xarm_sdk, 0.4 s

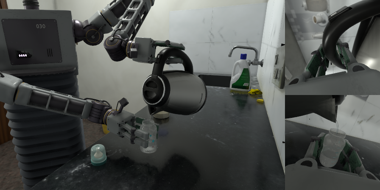R 570 373 82, 79 60 -13, 60 -80 -1, 52. L 515 495 326, 65 75 -8, 13 -21 -97, 32. Camera 1088 192 377, -91 29 -29, 31 95 -3
right.set_servo_cartesian([570.4, 372.6, 82.4, -177.2, -82.7, 34.4])
right.set_gripper_position(395)
left.set_servo_cartesian([515.0, 495.4, 325.8, -94.6, -13.8, -39.8])
left.set_gripper_position(240)

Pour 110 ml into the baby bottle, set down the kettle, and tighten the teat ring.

right.set_servo_cartesian([570.2, 372.4, 82.8, -177.1, -82.7, 34.3])
right.set_gripper_position(319)
left.set_servo_cartesian([514.5, 494.0, 328.7, -94.1, -13.4, -39.9])
left.set_gripper_position(168)
